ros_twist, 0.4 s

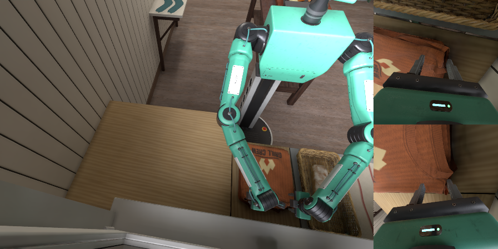R 704 -99 883, -25 0 -97, 97 2 -25, 58. L 705 98 884, -25 0 -97, 97 2 -25, 58. Base. Camera 923 -382 1871, -50 -10 -86, -17 98 -1

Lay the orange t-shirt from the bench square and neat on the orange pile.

right_twist: {linear: {x: 0.043, y: 0.000, z: 0.005}, angular: {x: 0.02, y: -0.48, z: 0.00}}
right_gripper: {position: 0.068}
left_twist: {linear: {x: 0.044, y: 0.002, z: 0.007}, angular: {x: 0.00, y: -0.51, z: 0.00}}
left_gripper: {position: 0.068}
cmd_vel: {linear: {x: 0.000, y: 0.000}, angular: {z: 0.000}}
